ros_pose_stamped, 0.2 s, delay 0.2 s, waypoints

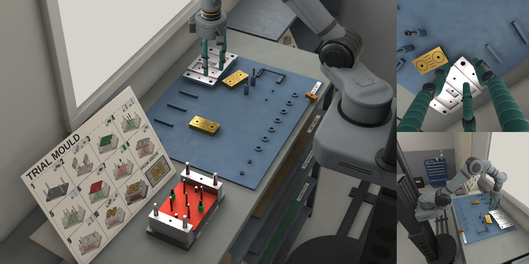R 602 -119 93, -1 1 -100, 4 100 1, 54. Base. Camera -127 1411 1331, 34 -66 -67, -89 -45 -1
pose: {position: {x: 0.6024, y: -0.1192, z: 0.0929}, orientation: {x: -0.021, y: -1.000, z: -0.003, w: 0.004}}
gripper: {position: 0.0535}
base: {forward: 0.0000, left: 0.0000, turn_left: 0.000}

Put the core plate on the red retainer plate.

pose: {position: {x: 0.6383, y: -0.2021, z: 0.0788}, orientation: {x: -0.022, y: -1.000, z: 0.000, w: 0.000}}
base: {forward: 0.0000, left: 0.0003, turn_left: 0.000}
